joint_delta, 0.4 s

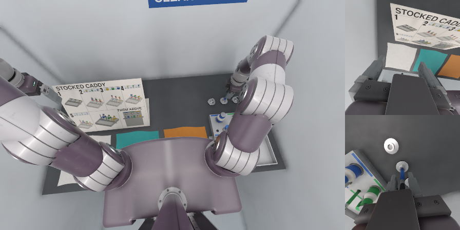R joints 27 42 39 71 1 29 -103, 443 -385 91, 0 1 -100, 96 -27 0, 31. L joints 45 26 -7 109 0 52 -45, 337 463 342, 0 0 -100, 0 -100 0, 94. Torso joints 802. Base. Head -6 66. Camera 2 -6 854, 40 -4 -91, -10 -100 0

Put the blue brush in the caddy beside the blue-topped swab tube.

R500526504485500482500500
